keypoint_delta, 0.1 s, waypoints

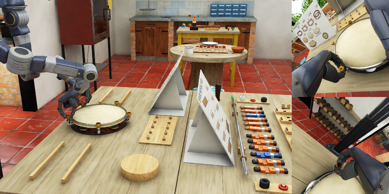R -372 584 1418, 0 100 0, -99 0 12, 14, tips 15 33 123, 23 62 124, 6 63 125, -10 40 62, -21 39 56. L -339 585 1592, -1 100 0, -100 -1 -9, 14, tips 15 -32 124, 24 -61 125, 6 -62 125, -10 -41 65, -21 -39 58. Base. Camera 654, 0 33 94, 100 1 0

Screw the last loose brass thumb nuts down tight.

R499499500481501492519501510t501510497i499496499m500493498r500500497l500500497 L499499500518500512485499487t502481493i498510496m499510496r500500497l501500497 B500500500
